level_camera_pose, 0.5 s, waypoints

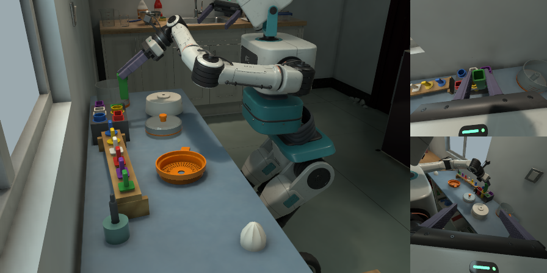R 35 208 1619, -51 42 -75, -85 -11 52, 128. L -298 335 1241, -77 60 -21, -27 0 96, 36. Base. Camera 546, 0 43 90, 100 0 0
R509552655449542425415489552128 L426584560423560479473500596036 B500500500

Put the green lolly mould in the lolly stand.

L416592565423560479473500596026
